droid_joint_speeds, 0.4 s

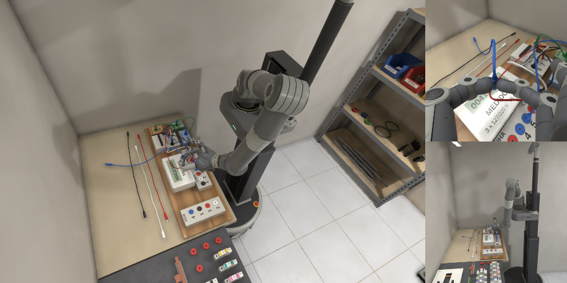R joints -69 52 -13 138 -91 59 -95, 396 62 1041, 58 -67 -45, -77 -63 -6, 4, tips 0 -16 159, 30 94 176, 0 11 161, -30 94 176. Torso joints 962. Base. Camera 631 671 1952, -34 -55 -76, -90 41 11

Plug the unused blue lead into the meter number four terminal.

[0.00, 0.02, 0.00, -0.01, -0.01, -0.01, 0.00, 1.00, 0.000, -0.018, 0.012, 0.000, -0.003, 0.001, 0.000, 0.025, 0.022, 0.000, -0.003, 0.001, 0.000, 0.000, 0.000, 0.000]
